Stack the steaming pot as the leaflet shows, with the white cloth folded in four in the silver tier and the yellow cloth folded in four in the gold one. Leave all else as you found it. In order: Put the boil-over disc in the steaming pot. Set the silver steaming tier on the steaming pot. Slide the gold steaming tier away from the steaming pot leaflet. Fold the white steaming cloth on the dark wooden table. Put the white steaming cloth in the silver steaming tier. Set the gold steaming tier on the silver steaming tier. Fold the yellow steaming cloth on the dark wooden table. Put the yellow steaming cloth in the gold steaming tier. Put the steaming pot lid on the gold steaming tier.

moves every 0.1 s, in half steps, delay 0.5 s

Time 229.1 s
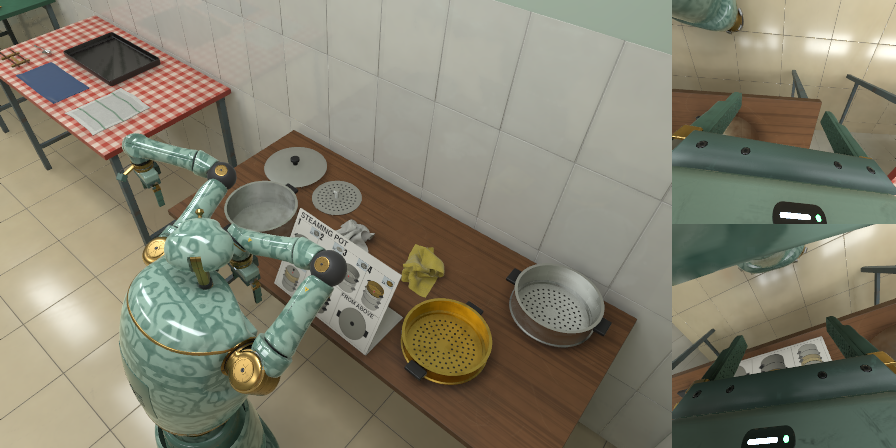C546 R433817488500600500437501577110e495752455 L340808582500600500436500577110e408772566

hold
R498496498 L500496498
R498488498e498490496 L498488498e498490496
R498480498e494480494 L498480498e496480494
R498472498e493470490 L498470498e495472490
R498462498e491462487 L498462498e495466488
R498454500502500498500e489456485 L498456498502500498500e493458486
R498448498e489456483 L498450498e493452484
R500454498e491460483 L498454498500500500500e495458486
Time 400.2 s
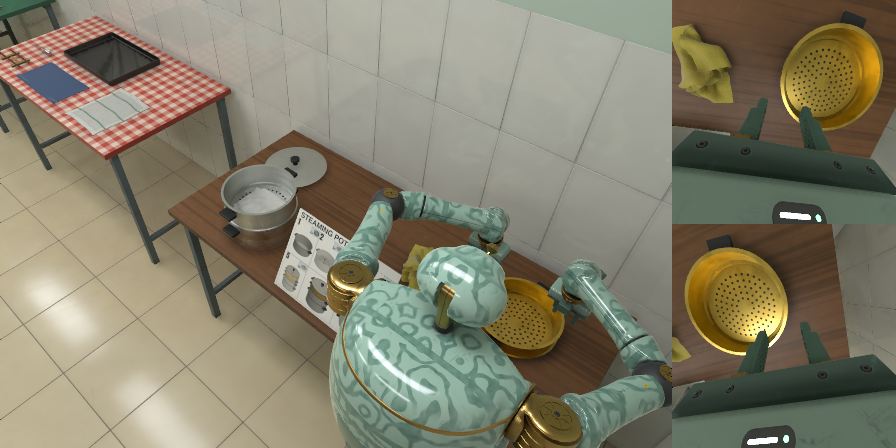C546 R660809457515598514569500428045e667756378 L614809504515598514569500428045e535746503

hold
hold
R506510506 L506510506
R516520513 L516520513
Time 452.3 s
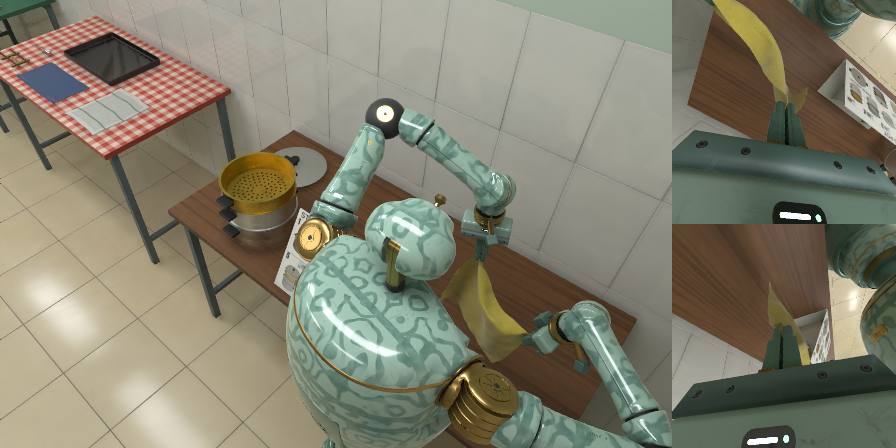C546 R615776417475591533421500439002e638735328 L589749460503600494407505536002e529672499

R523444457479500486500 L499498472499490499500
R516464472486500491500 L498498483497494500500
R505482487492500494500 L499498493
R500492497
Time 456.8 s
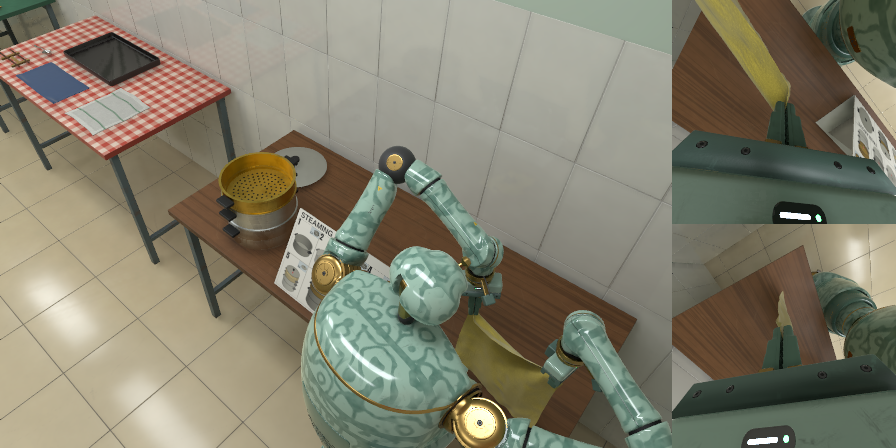C546 R627785394500600500420500440002e642744325 L589785446506599491402507518002e538704497

hold
hold
R502510502 L502510502
R505522505 L505522505
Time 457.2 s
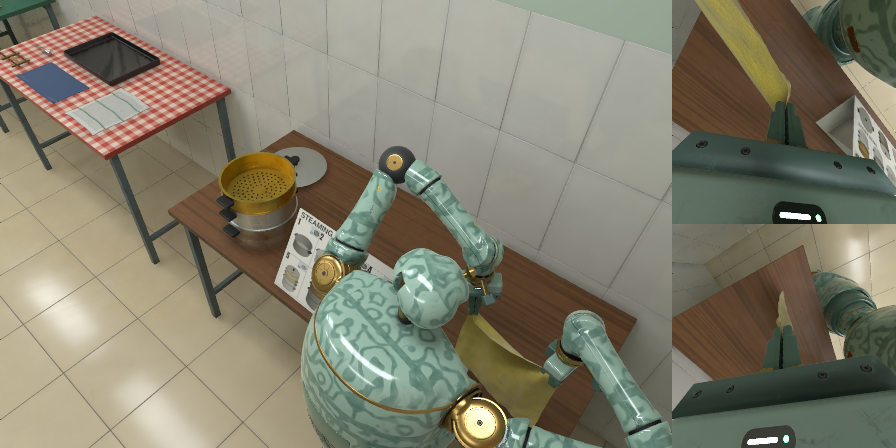C546 R627785394500600500420500440002e642744325 L589785446506599491402507518002e538704497

R511538508 L511538506
R515552508 L515552510500498498500
R521562513 L521560513
R526564518 L526562518
R535564525 L537564525
R544562532 L544564532
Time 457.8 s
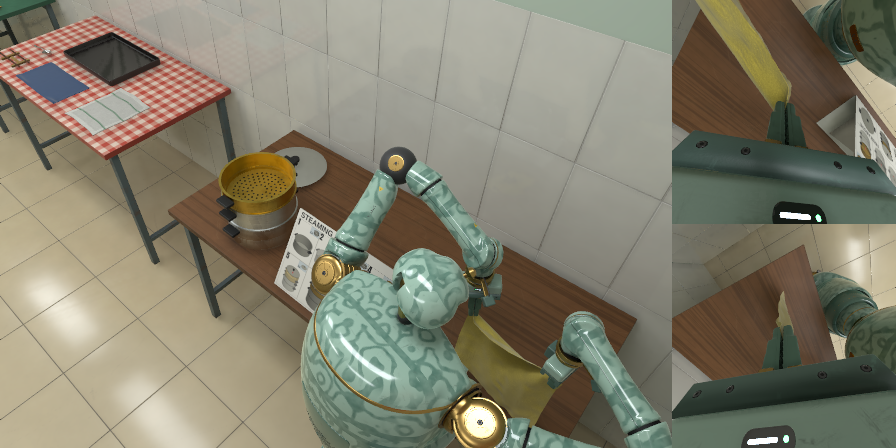C546 R627788395500600500420500440002e643746326 L589788446506599491402507518002e539705498

R550560537 L550562537
R553560539 L551560539
R553562541 L553560539
R553562541 L553560541
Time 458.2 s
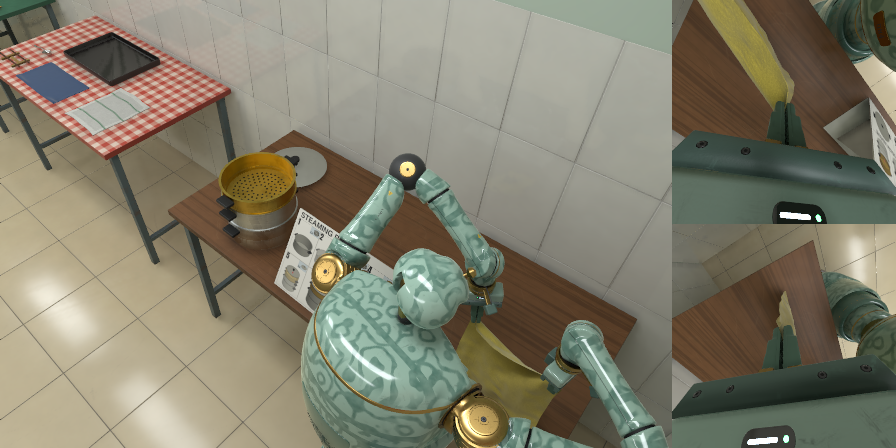C546 R632801398500600500420500440002e644753327 L594801449506599491402508518002e546712499

R553560541 L553560541502500498500
R555560542 L555560542
R557556542505502495500 L559556542503500494500
R559554544507502491500 L561552544505500491500
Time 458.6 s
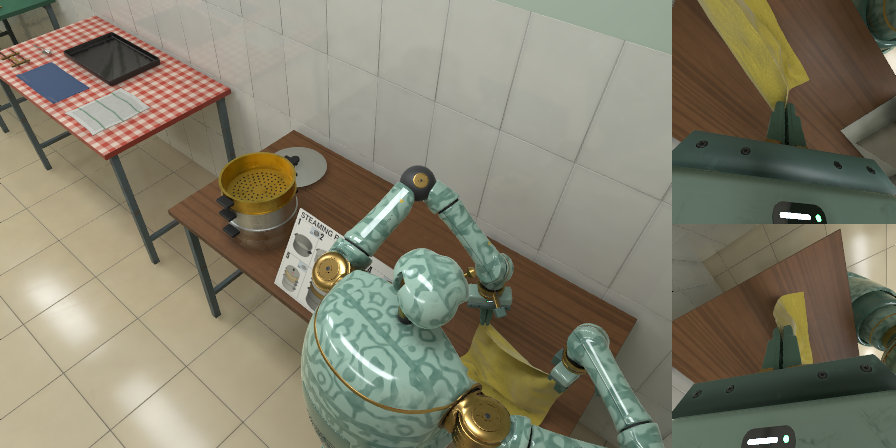C546 R643815406500600500420500440002e647761334 L605815457506599491402507518002e553724501

R562550547508500489500 L562548547508500489500
R564546549510500487500 L564546547510498487500
R562542549510500485500 L564544547510498485500
R557538544510500487500 L559538542508500487500
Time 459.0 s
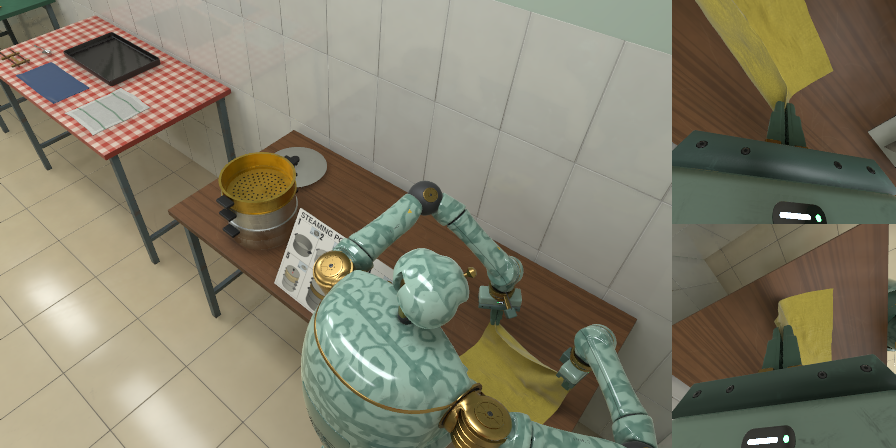C546 R655829415500600500420500440002e648769343 L617829466506600492402507518002e559739502

R544526534508500489500 L544526532506500489500
R529518522505500493500 L529516522505500493500
R515506510505500495500 L515506510
hold
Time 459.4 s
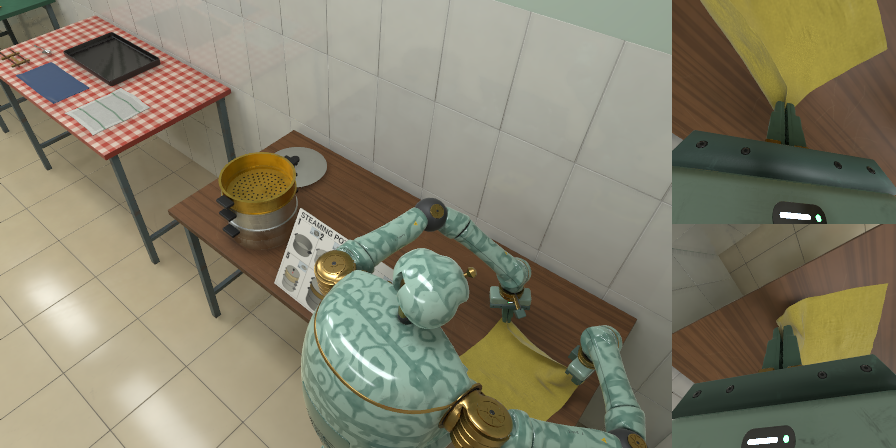C546 R669840425506600505420508441002e648777353 L631840476512599497403513518002e564752499

hold
L500498500500500498500
hold
hold
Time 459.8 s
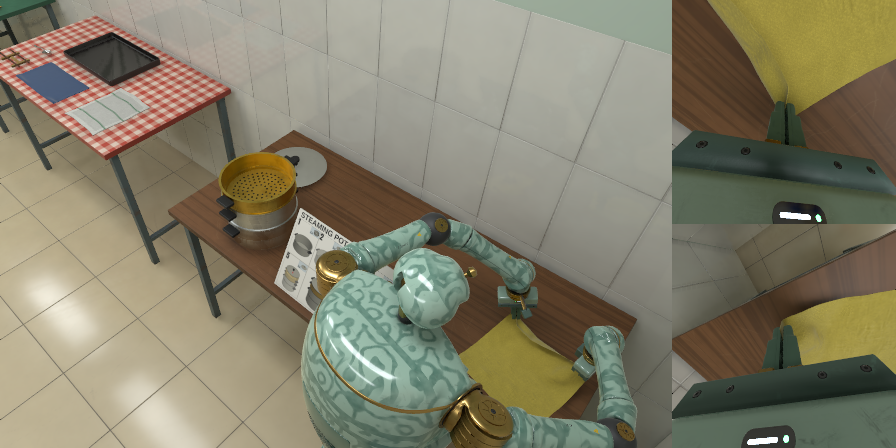C546 R678847432513599509421516441002e647782360 L640847483519598501404518519002e567761496

hold
hold
hold
L498496500
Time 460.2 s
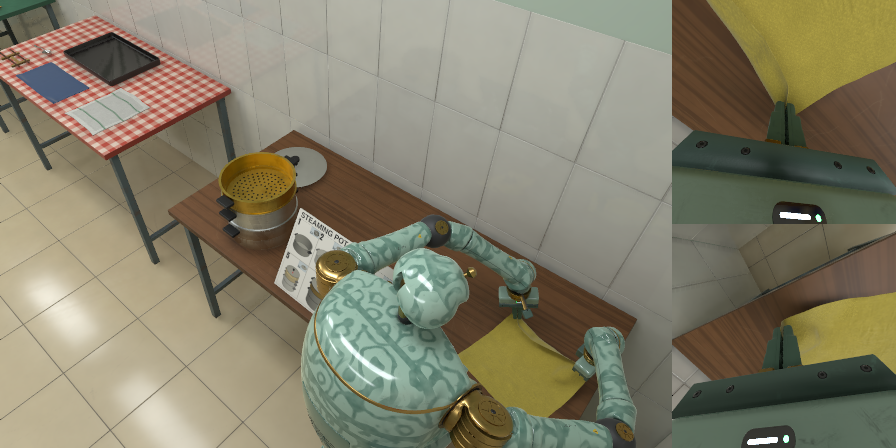C546 R679848432515598511421518442002e647782360 L641848484520598502404519519002e567762495

hold
hold
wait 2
R489492494497502504500 L491494493497502504500
R476484485493504509500 L482484486495504509500
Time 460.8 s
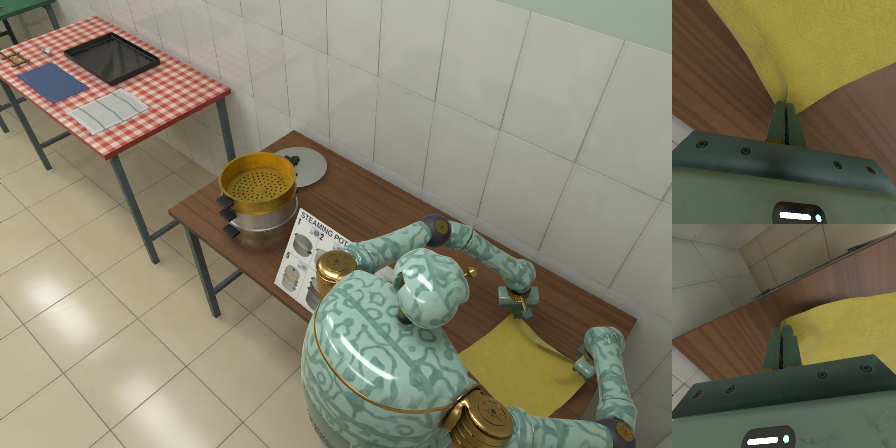C546 R679848432515598511421518442002e647782360 L641847484520598502404520519002e567761495

R459474472487508519500 L469474478490508517500
R446468465485512524500 L455468472485510524500e495482507
R439468460484512526500 L448466469482510526500e497482508
R433474457485510524500 L446472465483512524500e490494513
R433494457487508519500 L446494465487508519500e487510519
R435516457490506513500 L448516467492504511500
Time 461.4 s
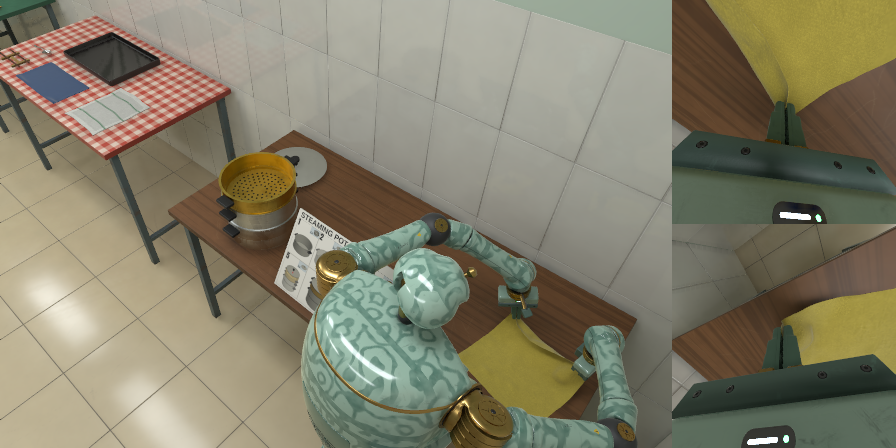C546 R678847432513599509420515442002e647781359 L640847483518598500404518520002e566760496

R439532460 L452532469497502506500
R442540462 L455540472
R450548467 L459546472
R457552472 L461550475
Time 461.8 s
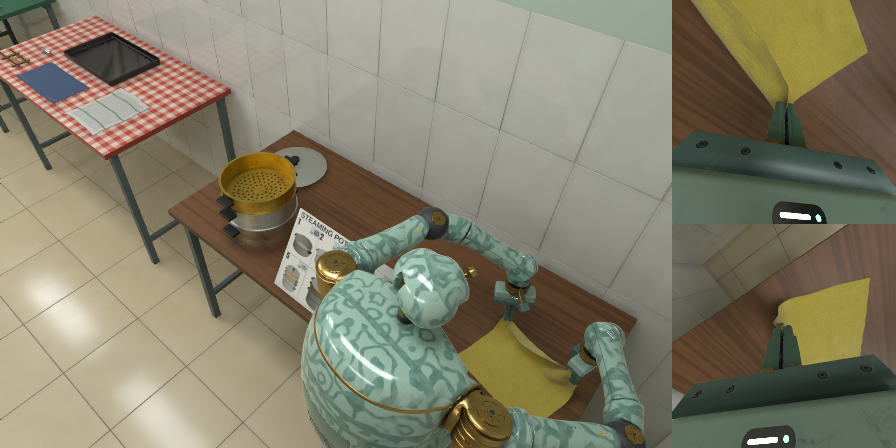C546 R664840423494600497414494449002e648776355 L629839476499599487404502527002e565757499

R465552477 L466550479
R470546482 L472546482
R480534485 L480536485
R487522490 L487524490
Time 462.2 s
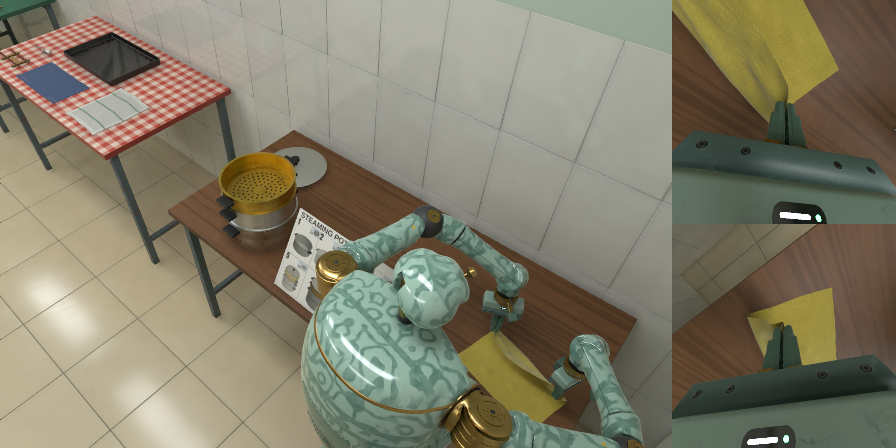C546 R650846414489599493414487451002e647778348 L618846469494599485404498529002e562760502

R493510495 L492510497
hold
hold
R500500500
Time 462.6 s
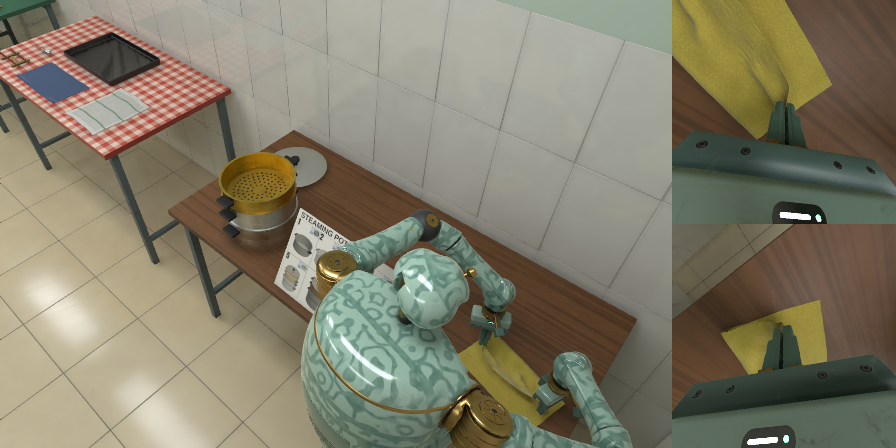C546 R642857409489599493414486451002e645784343 L611857464493599484404498529002e561765503

L498500500
R494500497 L494500497
R491500493 L489502492
R483502488 L483502488
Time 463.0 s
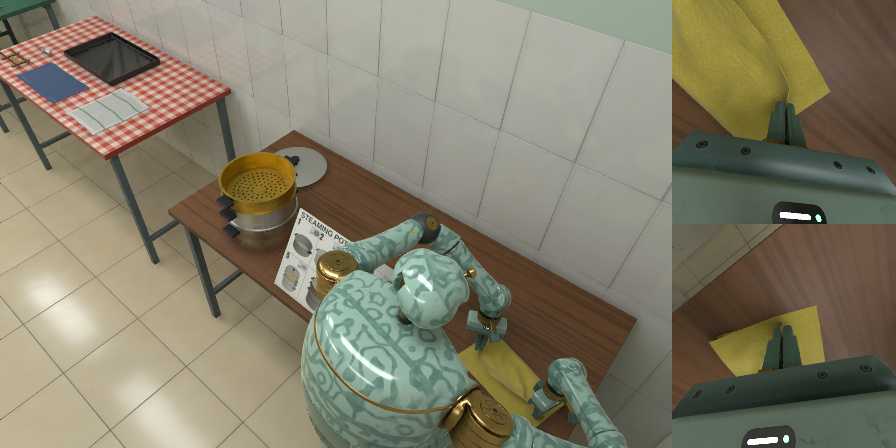C546 R641860408488599493414487451002e644785342 L609860463493599484404498529002e561766503

R478504485500498500500 L478504483
R476506485 L472504482500498500500
R476504483 L472504482
R481502487 L480504485
R487502492500500500540 L487502490500500500540
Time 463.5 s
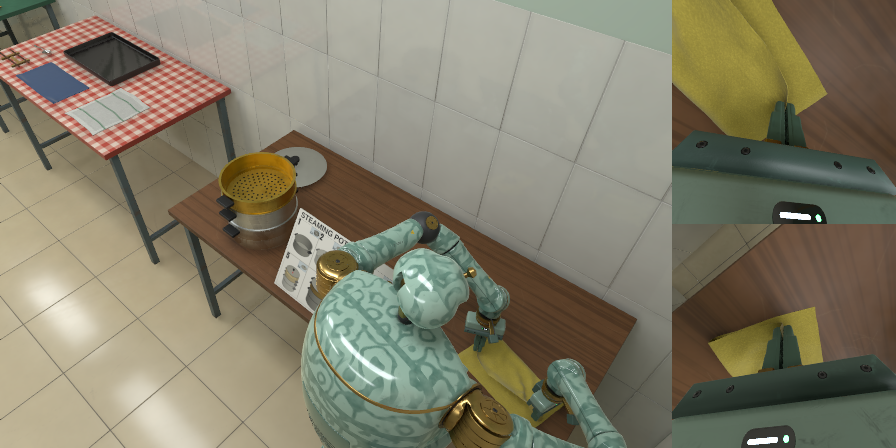C546 R640861407489599493414487451002e644785342 L608860462493599484404498529002e561766503

R493502495
hold
hold
R498498500500500502492 L498500498500500500492
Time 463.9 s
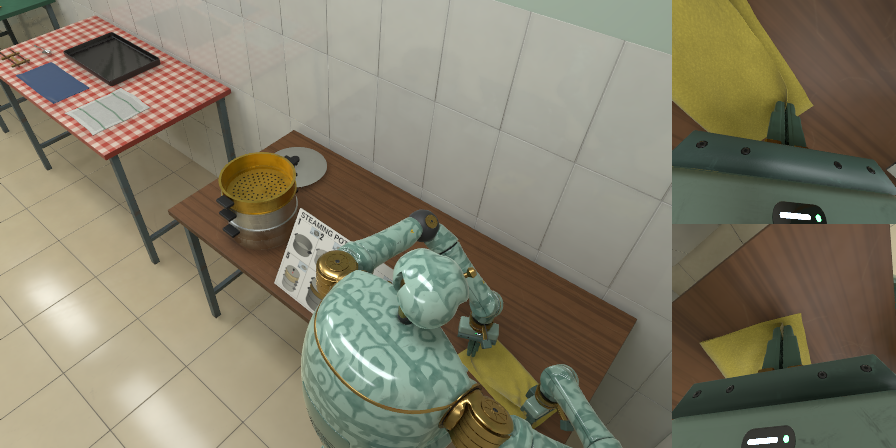C546 R634862403489599493414487451002e643786339 L602862458494599484404498528002e561765504

R493498495 L491500495
R485498488500500500496 L481498489500500500496
R474500480 L472498486
R467500475e496492481 L464498481
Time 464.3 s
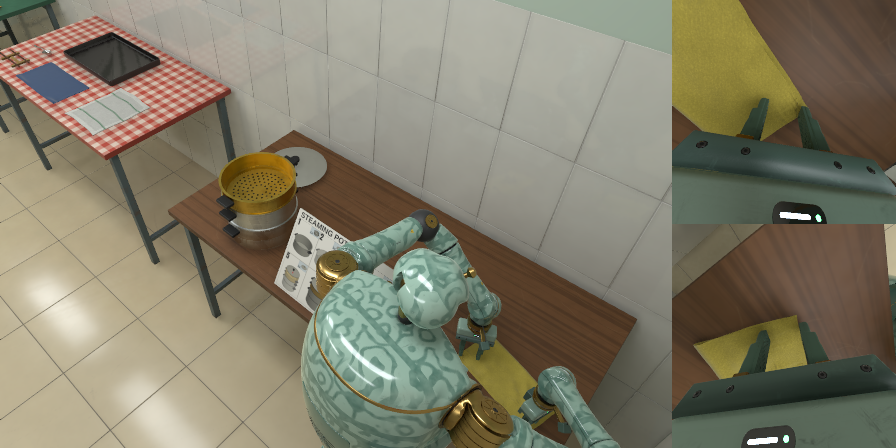C546 R633862402489599493414487451042e643786338 L601862458494599484404498528042e561765504

R472498480 L470498484
R482498486 L479500489
R489500492 L489502494
R496500497 L496500497
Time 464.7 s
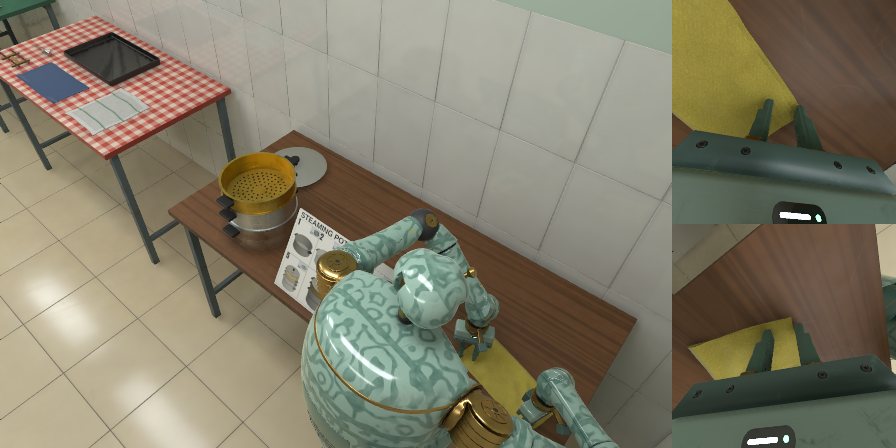C546 R631862401488599493414486451030e642786337 L598862456494599484404498528030e560765504

hold
hold
R500484500500500500510 L500484500500500500509
R500468502500498500513 L500468500500500500513
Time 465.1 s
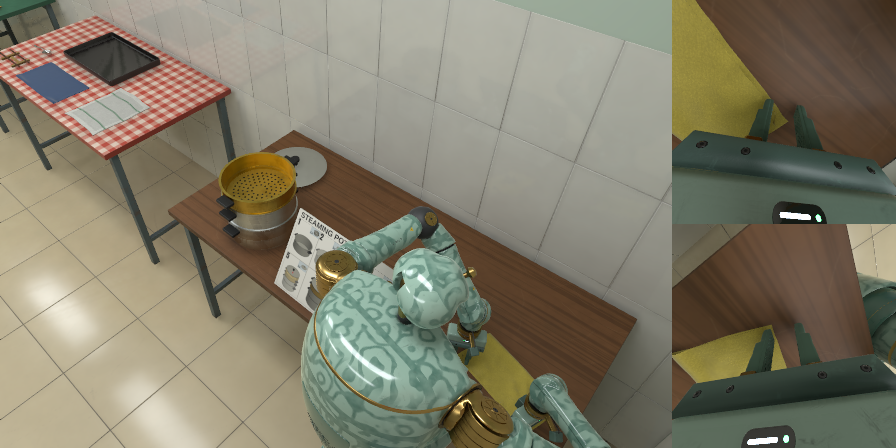C546 R626862397488599493414486451030e642785333 L593862453494599484404499528030e560763505

R501450508502494500500 L498450500500502500500
R502438516502490500500 L496438499502504500500
R505444539502476500500 L493444495502506498500
R508460564504462501503 L489462492502510498503
R511474582506454503500 L487476494504514497500
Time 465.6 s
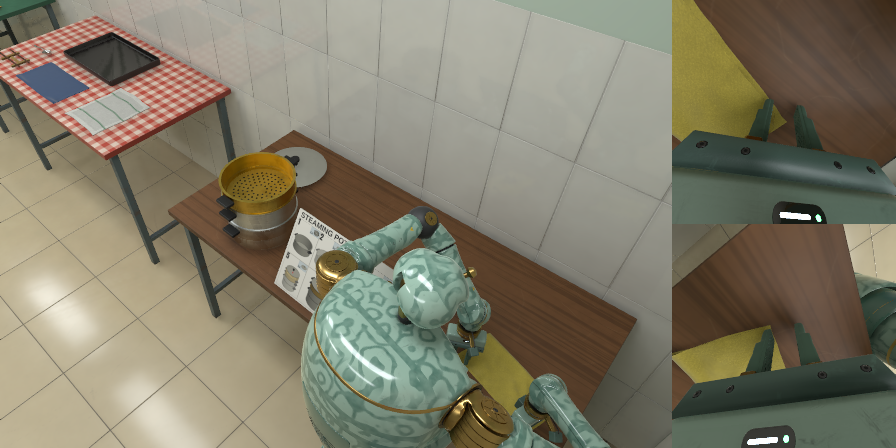C546 R626861397488599493414486451040e642784333 L593861453494599484404498528035e560762505

R512482590506448503500 L487482492504516497500
R512484592508446503500 L485484490504516497500
R512484592508444503500 L485486490505514495500
R512484592505444505500 L485486492505514495500
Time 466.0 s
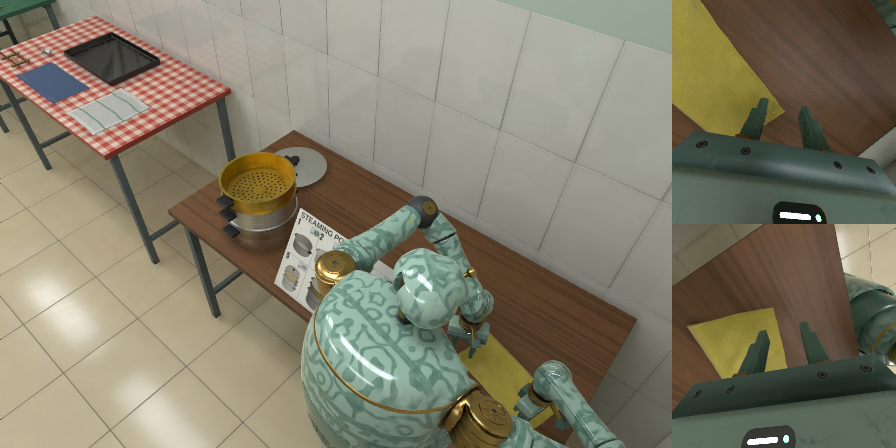C546 R626849401489599493420487442043e644779336 L592849452494599486405499531043e559753506

R508486592505446505500 L489488492504516497500e506480489
R500492591507446505500 L496492497504516497500
R493498588505446505500 L506498503503514494500
R480504588503444506500 L517504510503516494500
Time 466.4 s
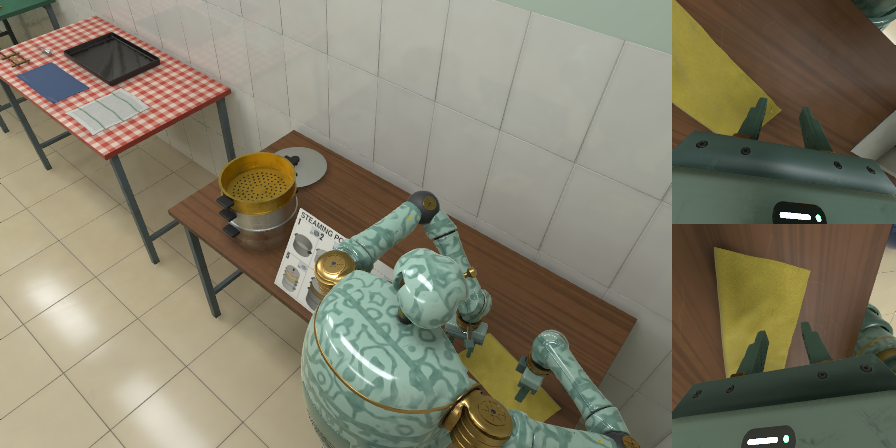C546 R629845420489599493448489415046e647780354 L589844451496599489409500541046e559748505

R470510587503444506500 L526512518503516494500
R467516582503446506500 L530516518503514494500
R467520580503448506500 L528520518505514495500
R474532563503460504500 L522530515503512496500
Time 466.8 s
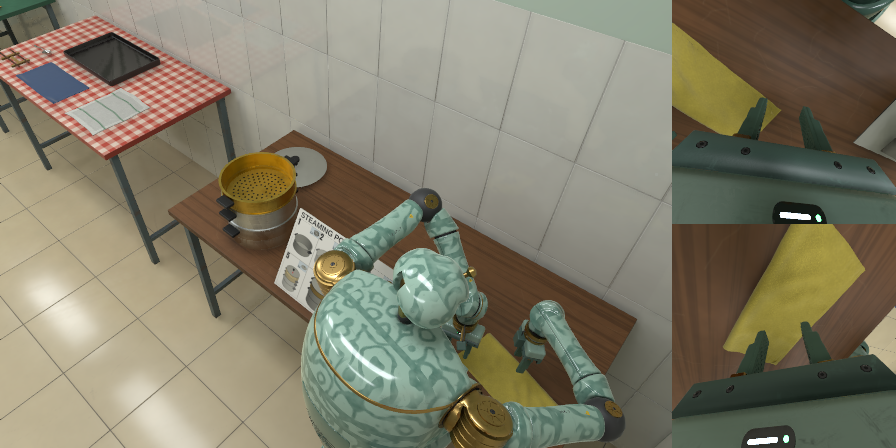C546 R631842441488599493489491401046e645782374 L587842449498600493414502552046e560744503

R480542544504470503500 L517540510503508496500
R491540525502484500500 L510538503
R497534508 L504530501500502498500
R500518500502500498500 L500516500
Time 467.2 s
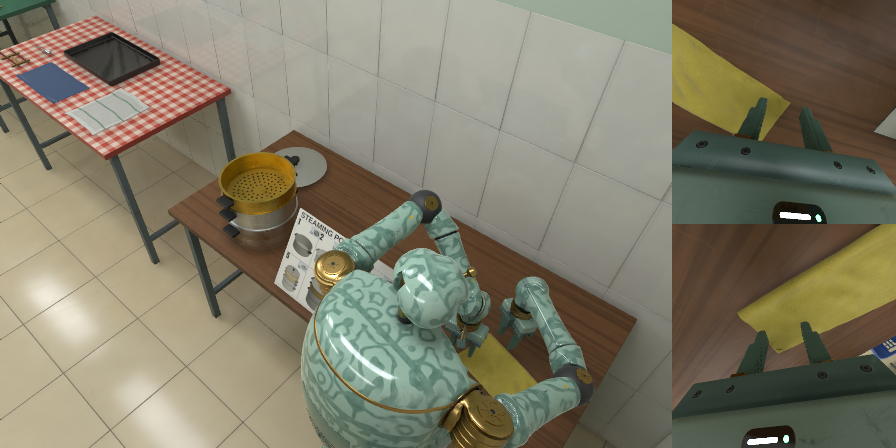C546 R626844460486598488532493406046e635784395 L592844453502600495421504562046e560747504

hold
hold
hold
R500508500 L500506502
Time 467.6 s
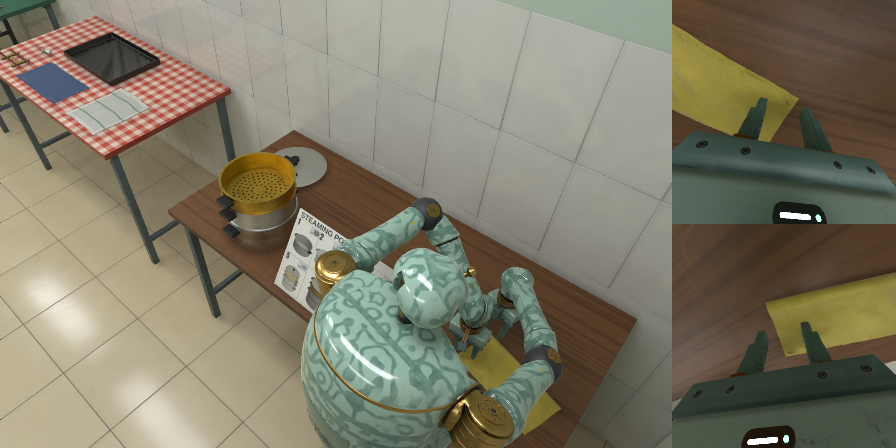C546 R621851471486598486554496416046e624788408 L596852455503600497426504567046e561754503

R500518502 L501516506
R499530504 L503530510
R501538504 L504538513
R499536504 L503536508e493540505
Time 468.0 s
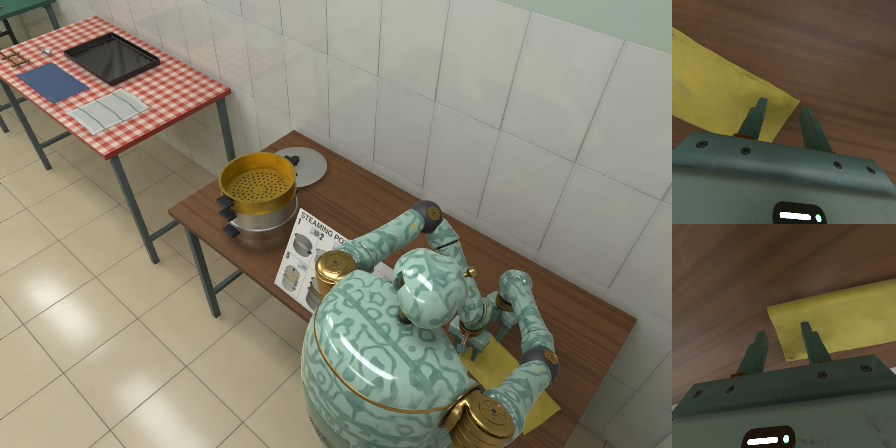C546 R621854471486598486554496416046e623789408 L596854455504600497426505567046e561755503

R500528502 L503528506e489544509
R500520500 L501518504e491530507
R500512498 L500512500
R500508498
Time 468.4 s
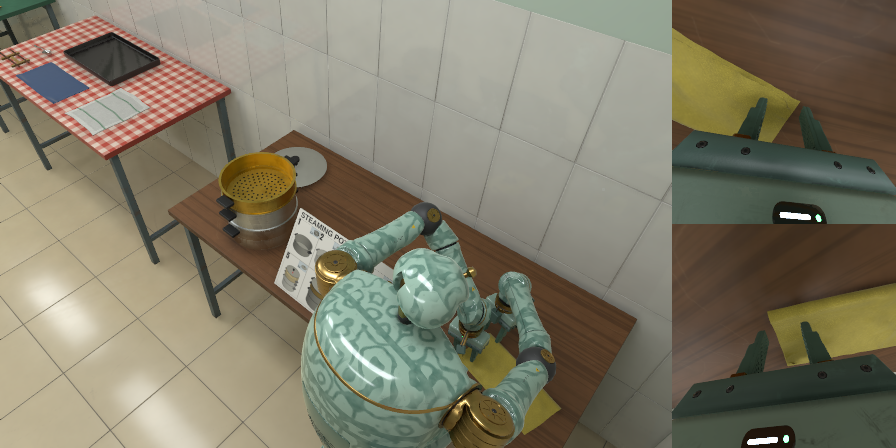C546 R622858472486598486554496416046e621791409 L597858457504600497426505567046e561758503

R503508496498500500493 L503508496500500500494
R505508493 L505508493
R508508489498500500488 L509506489496500497485
R508508487 L514506488
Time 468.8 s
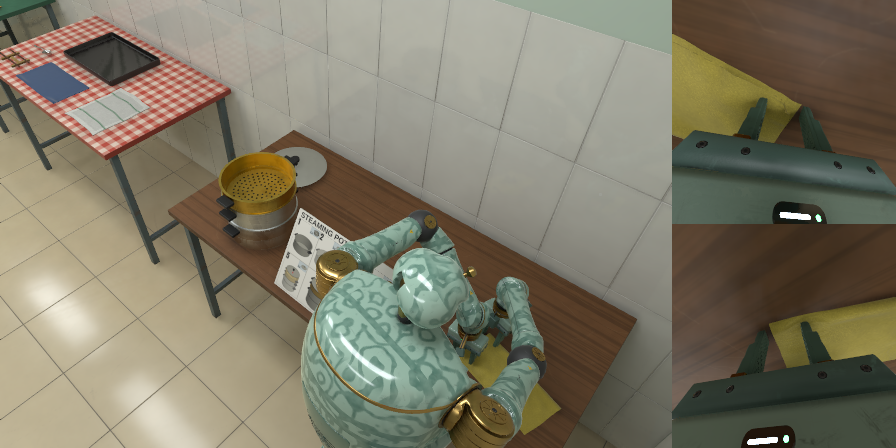C546 R622864473486598487554496416045e617792411 L597865458504600497426505567046e560766505

R510508485498500500490 L513506490498500498490
R510508485 L514506488
R508508487500500500490 L511506489498500500490
R508508487 L511506489498500500490
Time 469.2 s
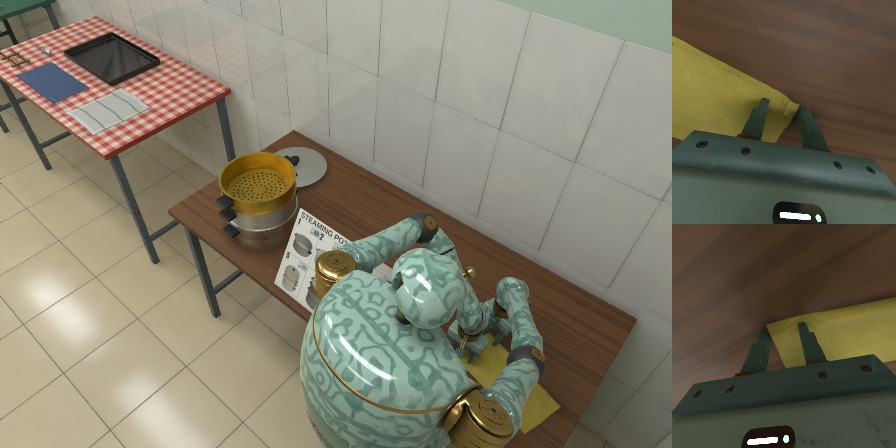C546 R622864473486598487554497416039e617793411 L597865458503600499426503567041e560766504

R508508489500500500495 L507506493500500500494
R506508489498500500495 L507506493500500500494
R506508489 L505506495
L503506496
